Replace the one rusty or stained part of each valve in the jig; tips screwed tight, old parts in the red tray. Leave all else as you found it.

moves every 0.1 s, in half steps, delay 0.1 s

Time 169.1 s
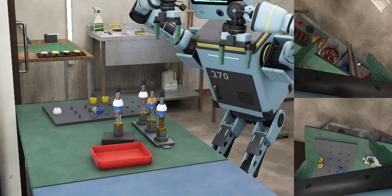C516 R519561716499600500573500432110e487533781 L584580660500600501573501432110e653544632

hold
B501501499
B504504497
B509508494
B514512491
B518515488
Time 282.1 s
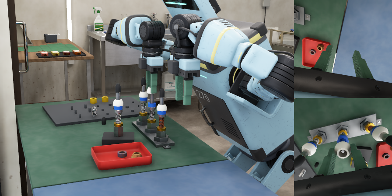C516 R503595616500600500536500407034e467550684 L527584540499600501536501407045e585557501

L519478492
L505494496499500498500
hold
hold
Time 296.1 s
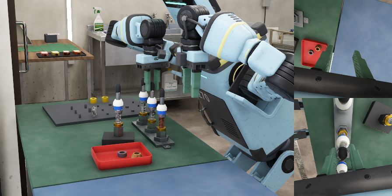C516 R503593616500600500425500433027e467552683 L531579539500600500536500407045e588557501

R501500502500390500500
R500500500500388500500
R500500500500388500500
R500500500500390500500e497524490
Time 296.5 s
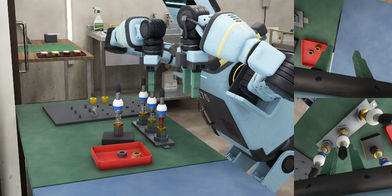C516 R503593616500600500500500400027e465559680 L531579539500600500536500407045e588557501

R500500500500390500500
R500500500500390500500e499510496
R500502500502392499500e502496499
R500500500500394500500
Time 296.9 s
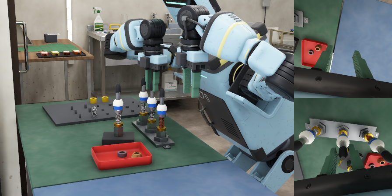C516 R503594616500600500574500432027e465563679 L531579539500600500536500407045e588556501

R500500500500394500500e499510496
R500500500500392500500e501508494
R500500500500396500473
R500502500500466500500e501492504 Le502502499
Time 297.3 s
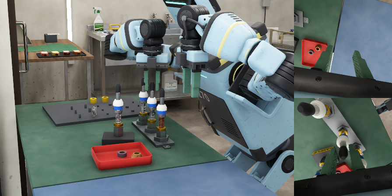C516 R503593616500600500600500506027e465564678 L530579539500600500536500407045e588556501

R502500499500552500500
R500498500500600500500e502466516
R500498500500610500500
R498498501500612500500
